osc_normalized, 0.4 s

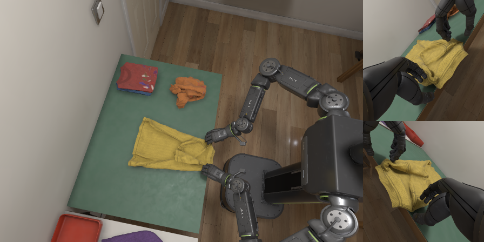R 463 -81 33, 21 10 -97, 89 40 23, 32, tips 13 17 104, 17 62 105, 3 62 105, -10 62 102, -23 64 92. L 454 69 33, 21 -9 -97, -88 41 -23, 32, tips 13 -17 104, 17 -62 105, 3 -61 105, -11 -62 102, -23 -64 92. Base. Camera 637 272 1155, 1 -36 -93, -98 -19 7

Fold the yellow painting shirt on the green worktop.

[0.016, -0.018, 0.132, -0.012, 0.031, 0.039, 0.20, 0.000, 0.000, 0.000, 0.000, 0.000, 0.000, 0.000, 0.000, 0.000, 0.000, 0.000, 0.000, 0.000, 0.000, 0.000, 0.017, 0.019, 0.134, 0.014, 0.038, -0.040, 0.21, 0.000, 0.000, 0.000, 0.000, 0.000, 0.000, 0.000, 0.000, 0.000, 0.000, 0.000, 0.000, 0.000, 0.000, 0.000, 0.000, 0.000, 0.000]
